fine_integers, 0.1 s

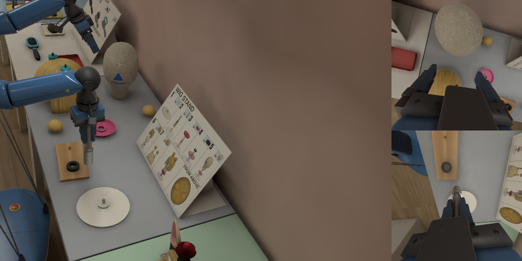R 419 -183 957, 0 2 -100, 94 33 0, 17. L 433 333 1033, 40 14 -91, 32 -95 0, 94. Base. Camera 423 -1249 1826, 25 76 -60, 97 -20 15
41853,-18328,95691,-18097,-25532,-219,1748,43251,33345,103272,-29604,-4783,-6528,9400,0,0,0

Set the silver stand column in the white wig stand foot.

44286,-24360,95510,-15261,-27414,-81,0,43238,33345,103270,-29590,-4781,-6530,9400,-4,2,1
